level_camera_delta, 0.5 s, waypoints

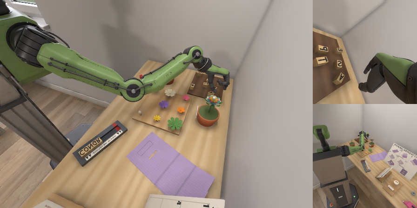R 300 473 528, 27 90 -34, 96 -22 17, 18, tips 15 23 124, 15 70 125, 6 43 74, -10 41 66. Base. Camera 565, 0 74 67, 100 1 0

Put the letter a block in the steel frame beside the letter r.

R484541539501498527500t500500500i500500500m500500500r500500499 B500500500
